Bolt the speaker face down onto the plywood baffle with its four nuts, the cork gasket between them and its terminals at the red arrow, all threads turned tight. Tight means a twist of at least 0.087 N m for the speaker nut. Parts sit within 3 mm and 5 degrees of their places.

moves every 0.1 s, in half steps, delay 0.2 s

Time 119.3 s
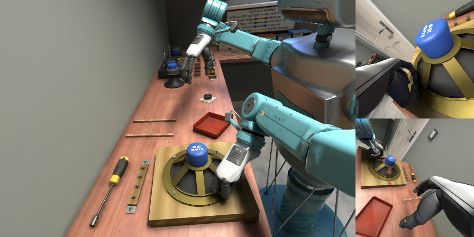C532 R514560418500600500423500436081t515499624i521594626m504595626e543539501 L523607330500600500569500572000t512462606i524446608m507456574e558544279

Lt498503500i502496500
Lt503503500i498495501
Lt508503500i493494501
Lt510503500i491496500
Lt508501500i494499500
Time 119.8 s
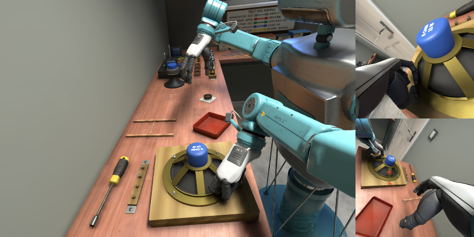C532 R514560418500600500423500436081t515499624i521594626m504595626e543539501 L523607329500600500569500572001t509465606i526442608m507456574e558544278

Lt504499499i498503499
Lt501496499i500506499
Lt500494499i501507499
Lt499495499
Lt498496500i501504499
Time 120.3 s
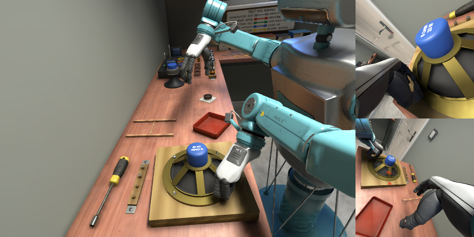C532 R514560418500600500423500436081t515499624i521594626m504595626e543539501 L523607329500600500569500572002t519466605i518441607m507456574e558544278

Lt497496499i501504498
Li502504498
Lt497496498i503505498
Lt497496499
Lt497495499i502505499
